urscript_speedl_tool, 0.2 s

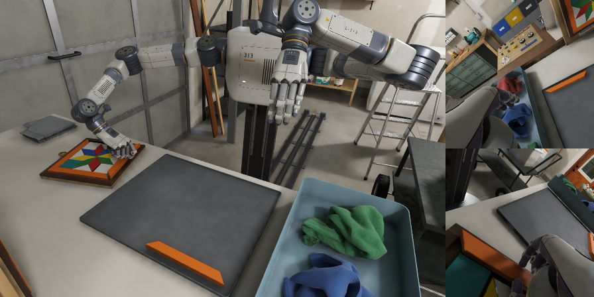R -368 576 856, 0 100 0, 98 0 -21, 10, tips 17 30 107, 19 65 108, 7 45 63, -10 43 56, -22 42 51. L 140 249 605, 0 100 0, 29 0 96, 96, tips 15 12 123, 21 -106 124, 4 -106 125, -13 -107 122, -28 -104 102. Base. Camera 608, 1 52 86, 100 -3 0

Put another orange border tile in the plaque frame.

speedl(in_tool([-0.001, -0.022, 0.000, 0.00, 0.00, 0.00]), a=5) # right
rq_move(255) # right
set_thumb([0.000, 0.000, 0.000]) # right
set_index([0.000, 0.000, 0.000]) # right
set_middle([0.000, 0.000, 0.000]) # right
set_ring([0.000, 0.000, 0.000]) # right
set_little([0.000, 0.000, 0.000]) # right
speedl(in_tool([0.000, 0.000, 0.000, 0.00, 0.00, 0.00]), a=5) # left
rq_move(0) # left
set_thumb([0.000, 0.000, 0.000]) # left
set_index([0.000, 0.000, 0.000]) # left
set_middle([0.000, 0.000, 0.000]) # left
set_ring([0.000, 0.000, 0.000]) # left
set_little([0.000, 0.000, 0.000]) # left
set_base([0.000, 0.000, 0.00])
